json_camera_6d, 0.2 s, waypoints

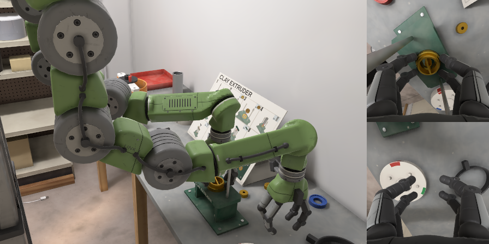R 251 258 891, -2 89 46, 97 -10 23, 45, tips 19 -31 147, 18 31 146, -18 31 147, -18 -31 146. L 102 177 1068, -3 89 46, 99 8 -9, 43, tips 19 30 147, 18 -29 147, -18 -30 147, -18 31 147. Base. Camera 756, 2 -89 -46
{"right": {"position": [0.251, 0.258, 0.891], "rotation": [-0.252, -0.450, 0.857, 0.968, -0.098, 0.233], "gripper": 0.045, "thumb": [0.019, -0.031, 0.147], "index": [0.018, 0.031, 0.146], "middle": [-0.018, 0.031, 0.147], "ring": [-0.018, -0.031, 0.146]}, "left": {"position": [0.102, 0.177, 1.068], "rotation": [0.117, -0.454, 0.883, 0.993, 0.077, -0.092], "gripper": 0.043, "thumb": [0.019, 0.030, 0.147], "index": [0.018, -0.029, 0.147], "middle": [-0.018, -0.030, 0.147], "ring": [-0.018, 0.031, 0.147]}, "base": [0.000, 0.000, 0.000]}

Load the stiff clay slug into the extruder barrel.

{"right": {"position": [0.251, 0.258, 0.891], "rotation": [-0.252, -0.450, 0.857, 0.968, -0.098, 0.233], "gripper": 0.045, "thumb": [0.019, -0.031, 0.147], "index": [0.018, 0.031, 0.146], "middle": [-0.018, 0.031, 0.146], "ring": [-0.018, -0.031, 0.146]}, "left": {"position": [0.102, 0.152, 1.055], "rotation": [0.113, -0.454, 0.884, 0.993, 0.075, -0.088], "gripper": 0.047, "thumb": [0.019, 0.034, 0.147], "index": [0.018, -0.034, 0.147], "middle": [-0.018, -0.034, 0.147], "ring": [-0.018, 0.034, 0.147]}, "base": [0.000, 0.000, 0.000]}
